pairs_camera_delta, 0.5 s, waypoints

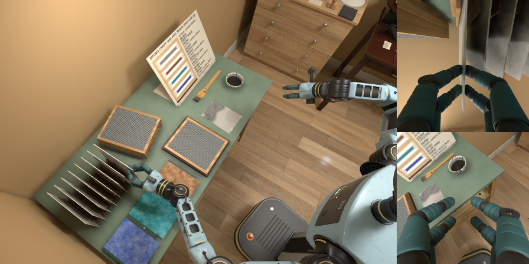R 402 -181 1008, -47 -12 87, 88 -18 45, 24, tips 18 -20 131, 19 20 131, -19 20 131, -19 -20 131. L -266 156 906, -89 -38 26, -46 78 -42, 0, tips 18 7 130, 19 -6 131, -19 -7 130, -19 6 130. Base. Camera 1853, 4 -45 -89

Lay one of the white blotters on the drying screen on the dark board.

R: position x=+0 y=+0 z=+0 grip=+1 thumb thumb_x=+0 thumb_y=+0 thumb_z=+0 index index_x=+0 index_y=+0 index_z=+0 middle middle_x=+0 middle_y=-1 middle_z=+0 ring ring_x=+0 ring_y=+0 ring_z=+0 | L: position x=+7 y=-2 z=-12 rotation rx=-0.2 ry=+1.1 rz=+2.9 thumb thumb_x=+0 thumb_y=-14 thumb_z=-8 index index_x=+0 index_y=+23 index_z=-14 middle middle_x=+0 middle_y=+21 middle_z=-12 ring ring_x=+0 ring_y=-21 ring_z=-13 | base forward=+0 left=+0 turn_left=+0.0
